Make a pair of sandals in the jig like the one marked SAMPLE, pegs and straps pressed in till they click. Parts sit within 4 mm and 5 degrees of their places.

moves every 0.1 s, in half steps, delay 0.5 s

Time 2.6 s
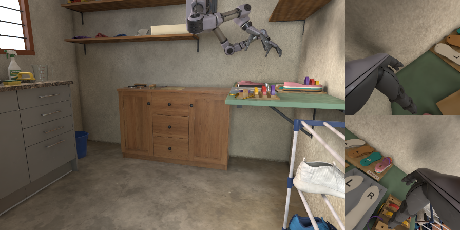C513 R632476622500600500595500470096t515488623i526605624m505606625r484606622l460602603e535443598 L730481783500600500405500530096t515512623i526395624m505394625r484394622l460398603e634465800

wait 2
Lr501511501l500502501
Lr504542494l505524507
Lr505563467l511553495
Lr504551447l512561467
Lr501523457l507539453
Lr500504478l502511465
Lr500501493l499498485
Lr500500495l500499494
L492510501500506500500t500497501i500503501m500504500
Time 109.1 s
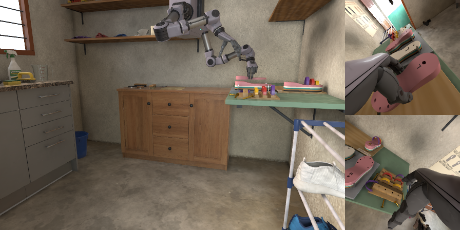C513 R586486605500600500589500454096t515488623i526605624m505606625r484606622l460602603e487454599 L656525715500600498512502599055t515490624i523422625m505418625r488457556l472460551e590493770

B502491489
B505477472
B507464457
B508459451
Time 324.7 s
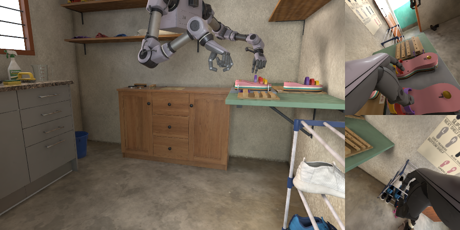C513 R553508508500600500595500470012t515527608i523565610m505544574r489540566l473538559e470491558 L648512662483599503496496600048t515497625i524411626m505456574r489460566l473462559e602438738

L473502469496462501500
L475502470496462501500
L473500471494462502500
L474500473494464500500
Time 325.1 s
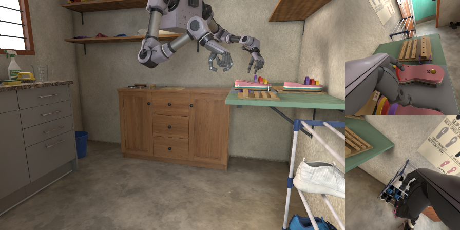C513 R553508508500600500595500470012t515527608i523565610m505544574r489540566l473538559e470491558 L641512654478598501470492595048t515497625i524411626m505456574r489460566l473462559e597443739

L474500473494464500500
L477502474492462501500
L477502474491462499500
L475500477491464499500
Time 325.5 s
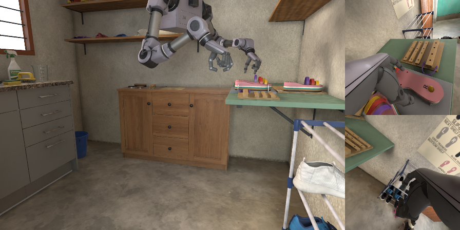C513 R553508508500600500595500470012t515527608i523565610m505544574r489540566l473538559e470491558 L634513646477597492443493582048t515497625i524411626m505456574r489460566l473462559e586456738

L477504476492464501500
L480528477492466501500
L480552479491472499500
L485562488496482499500
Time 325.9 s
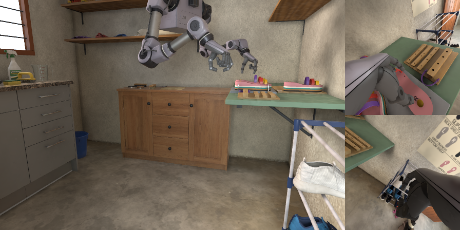C513 R553508508500600500595500470012t515527608i523565610m505544574r489540566l473538559e470491558 L628513639481596479420497560048t515497625i524411626m505456574r489460566l473462559e563478725

L495554497
L502532499
hold
hold
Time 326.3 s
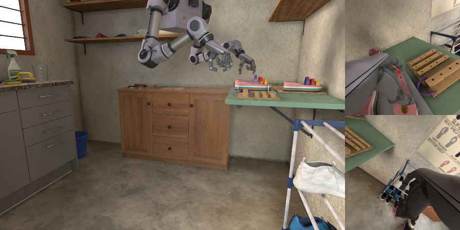C513 R553508508500600500595500470012t515527608i523565610m505544574r489540566l473538559e470491558 L624516634488594469407501537048t515497625i524411626m505456574r489460566l473462559e540489704

hold
L501500502 B500499500
B503491500
B508480500
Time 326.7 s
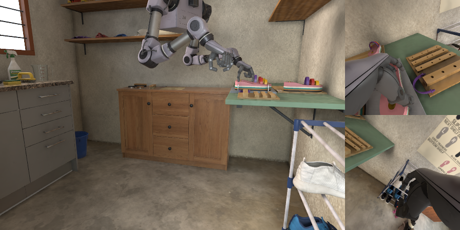C513 R553508508500600500595500470012t515527608i523565610m505544574r489540566l473538559e470491558 L623526633490594467405501532048t515497625i524411626m505456574r489460566l473462559e536490700

L497500492 B510473501
B509477501
hold
hold
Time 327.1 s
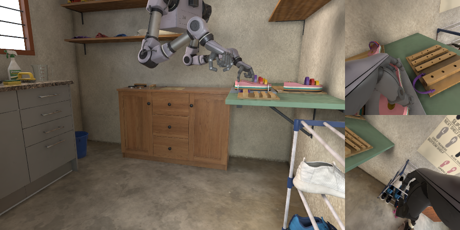C513 R553508508500600500595500470012t515527608i523565610m505544574r489540566l473538559e470491558 L623526633490594467405501532048t515497625i524411626m505456574r489460566l473462559e536490700

hold
hold
hold
hold
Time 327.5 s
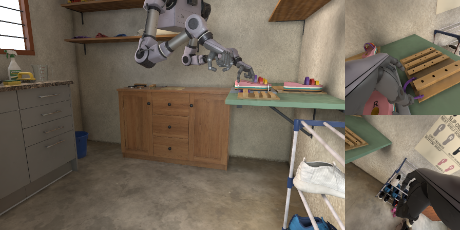C513 R550508497500600499595500470012t515527608i523565610m505544574r489540566l473538559e467491549 L619526622490594467405501532048t515497625i524411626m505456574r489460566l473462559e533490691

L497518491
L491536480
L489544474499498498500
L493542479501498497500
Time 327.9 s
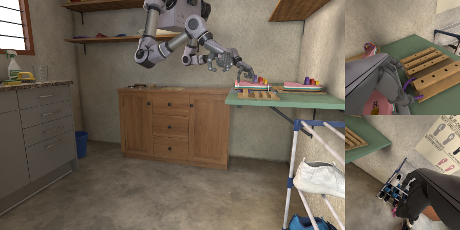C513 R550508498500600500595500470012t515527608i523565610m505544574r489540566l473538559e467491548 L620526623490594467405501532048t515497625i524411626m505456574r489460566l473462559e533490691

L496536489
L499526498
L501522502
L501520502
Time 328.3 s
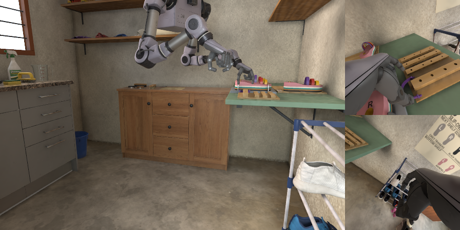C513 R550508498500600500595500470012t515527608i523565610m505544574r489540566l473538559e467491548 L619531620490594467405501532048t515497625i524411626m505456574r489460566l473462559e529491684

L500512500
hold
Ll500500501
hold
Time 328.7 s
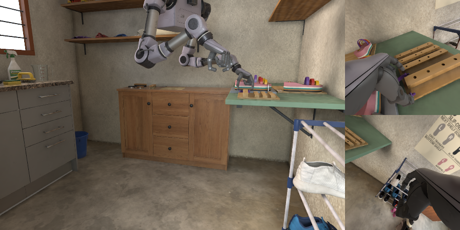C513 R550508498500600500595500470012t515527608i523565610m505544574r489540566l473538559e467491548 L618537618491594467405502531048t515497625i524411626m505456574r489460566l473462559e528491680

Li500502500
Lt500497500i500506500
Lt500493500i499509500
Lt500490500i499510500
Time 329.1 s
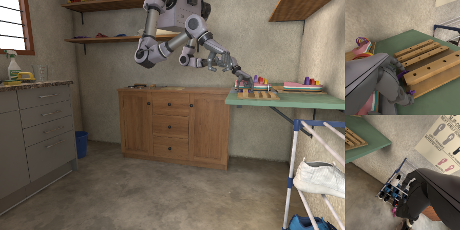C513 R550508498500600500595500470012t515527608i523565610m505544574r489540566l473538559e467491548 L618540618491594467405502531048t515497625i524411626m505456574r489460566l473462560e528491681

Lt500502500
Lt501499500i500504500m500500499l500500499
Lt501494500i500507500m500500497r500500497l500500497
Lt501490500i500505500
Lt500489499i499507499m500500497r500500497
Lt500490500m500500497r500500497l500500498
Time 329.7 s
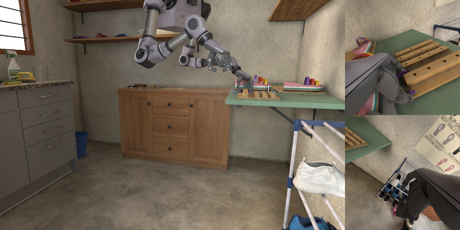C513 R550508498500600500595500470012t515527608i523565610m505544574r489540566l473538559e467491548 L618540618491594467405502531040t515492625i524418626m505456574r489460566l473462560e528491681

Li499509499m500500497r500500497l500500498
Lt501492500m500500497r500500497l500500498
Lm500500497r500500497l500500498
R503500501499500498500 L500498500
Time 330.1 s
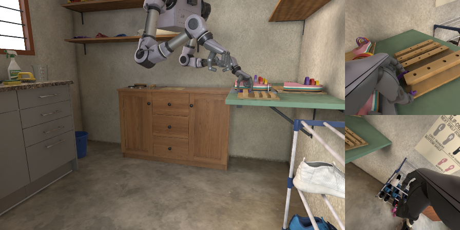C513 R550508498500600500595500470012t515527608i523565610m505544574r489540566l473538559e467491548 L618540618491594467405502531040t515493625i524419626m505456571r489460563l473462557e528491681

R512504511497498491500 L500482500m500500497r500499497l500499498
R527508523494494483500 L500466500
R539512534491492473500 L499462503
R546512537489492468500 L501460502t502491500m500499498r500499499l500499498
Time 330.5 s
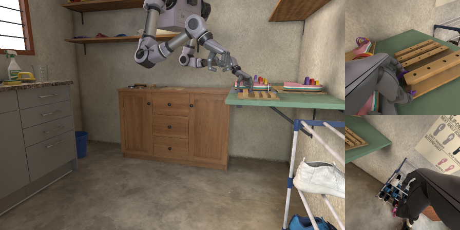C513 R550508498500600500595500470012t515527608i523565610m505544574r489540566l473538559e467491548 L618540618491594467405502531039t514492625i524419626m505456567r489460559l473462555e528491681

R547514539489490468500 L500460500
R549516540489490466500 L502460499
R549516539489490466500 L502462499
R549516540489490466500 L500460500
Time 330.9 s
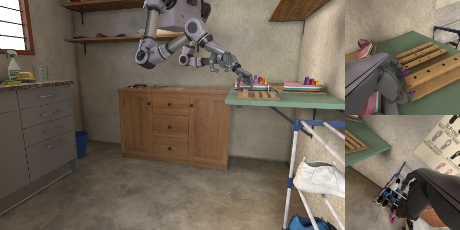C513 R556509502513599496596487474012t515527608i523565610m505544574r489540566l473538559e468493556 L618534618491594467405502531039t514492625i524419626m505456564r488459557l473461553e527491681

R549516539489492466500 L500456500
R549516539489490466500 L502452499499502498500
R551518538489490466500 L509448495501508491500
R551516538489490466500 L515450493505514484500
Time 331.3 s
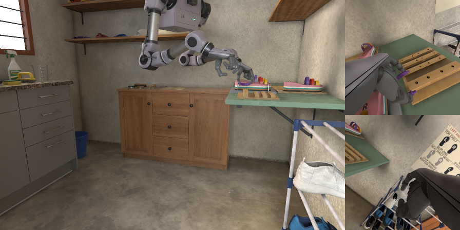C513 R566512509534593490592464482012t515527608i523565610m505544574r489540566l473538559e470495568 L618527618491594467405502531040t515492625i524419626m505455563r488458556l472460551e528491681

R549516539489490468500 L520470491507518477500
R548516537489490468500 L523488488508522472500
R539512529491490473500 L524498490507522470500
R527508518494492481500 L524500490507522470500
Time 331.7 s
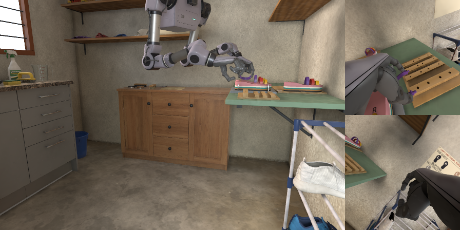C513 R580515519560578485578438494012t515527608i523565610m505544574r489540566l473538559e473495581 L619515618493595468406505534040t515492625i524419626m505455563r488458556l472460551e530492679

R513504508 L522502491508522472500
R503500503 L524502490508522472500
L524502490507522470500
L524500490507522470500
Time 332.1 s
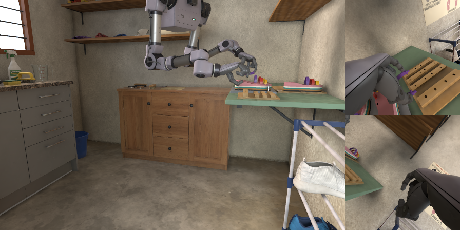C513 R591518527577561484563422504012t515527608i523565610m505544574r489540566l473538559e476496582 L624511616508596473415521548040t515492625i524419626m505455563r488458556l472460551e532493678

L522500491507522470500
L524502490509522470500
L521502487509522470500
L518502485508524472500
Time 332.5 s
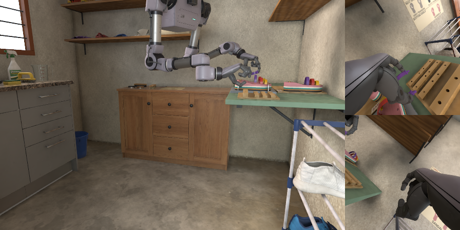C513 R592518528580558484559420506012t515527608i523565610m505544574r489540566l473538559e476496580 L630511614525594476430534563040t515492625i524419626m505455563r488458556l472460551e534493680

L516502484508524472500
L516502484507522470500
L513502481507522470500
L511502482508522472500
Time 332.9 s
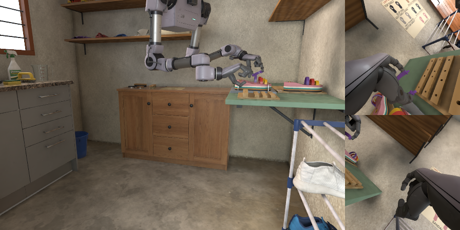C513 R592518528580558485559420506012t515527608i523565610m505544574r489540566l473538559e476496580 L636511612542588477451543576040t515492625i524419626m505455563r488458556l472460551e537493683

L510502480508522472500
L509502478507522470500
L507502477507522470500
L506502475509524472500
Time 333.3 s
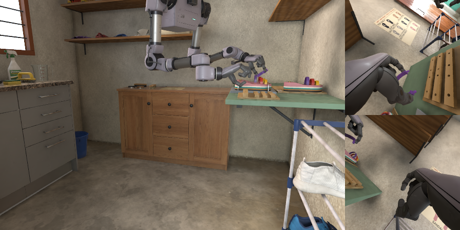C513 R592518528580558485559420506012t515527608i523565610m505544574r489540566l473538559e476496580 L640511608556579473475546585040t515492625i524419626m505455563r488458556l472460551e541493684

L506504473509524472500
L504502473507524470500
L504502473507522470500
L504504475509522472500
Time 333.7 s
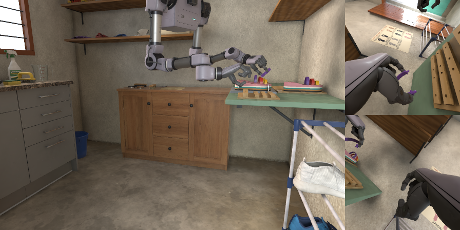C513 R592518528580558485559420506012t515527608i523565610m505544574r489540566l473538559e476496580 L642511603566568468497545589040t515492625i524419626m505455563r488458556l472460551e543493685

L506502473509524472500
L506502473508524472500
L504502475508522472500
L504504475508522472500
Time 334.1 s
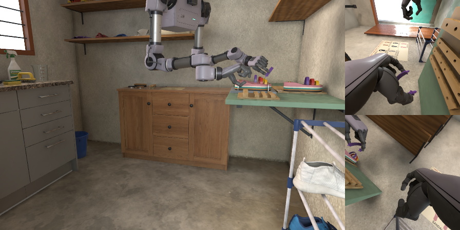C513 R592518528580558485559420506012t515527608i523565610m505544574r489540566l473538559e476496580 L643511597573555460522537590040t515492625i524419626m505455563r488458556l472460551e548493685

L504502480505518477500
L504502486505512484500
L502500493503508491500
hold
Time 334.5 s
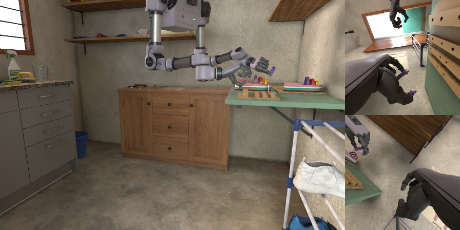C513 R592518528580558485559420506012t515527608i523565610m505544574r489540566l473538559e476496580 L645511591576541450544524587040t515492625i524419626m505455563r488458556l472460551e554494683

L500500500
hold
B500500501
B498500509
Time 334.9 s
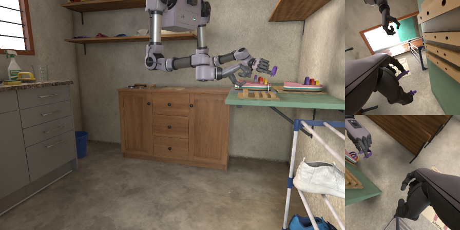C513 R592518528580558485559420506012t515527608i523565610m505544574r489540566l473538559e476496580 L645511587576531443557512582040t515492625i524419626m505455563r488458556l472460551e558494682

B496499525
B494499542
B491498554
B490498562
B490498565
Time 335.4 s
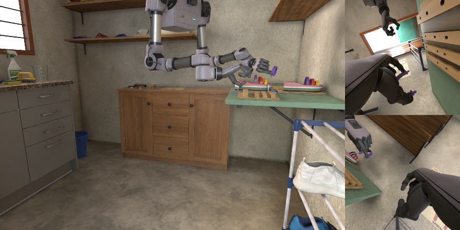C513 R592518528580558485559420506012t515527608i523565610m505544574r489540566l473538559e476496580 L645511586575531442557512581040t515492625i524419626m505455563r488458556l472460551e559494682

B490498562
B491498552
R499500498 B494499540
B497499523
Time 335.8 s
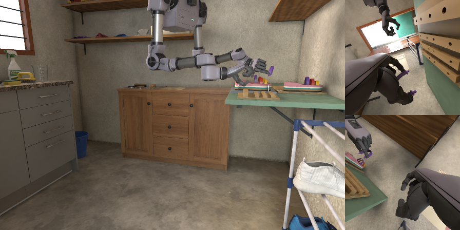C513 R602518542581558496558420514012t515527608i523565610m505544574r489540566l473538559e480496577 L646511607583531453546512588040t515492625i524419626m505455563r488458556l472460551e545494691

hold
hold
hold
hold
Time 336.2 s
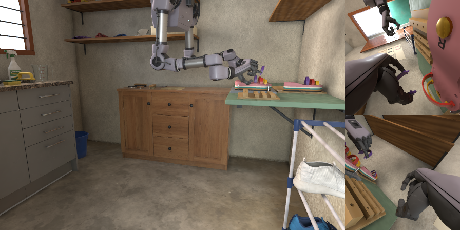C513 R611519560581558509555420523012t515527608i523565610m505544574r489540566l473538559e484496575 L644511631589531467531512594040t515492625i524419626m505455563r488458556l472460551e533494697

hold
hold
L499522503
L497544505502502499500
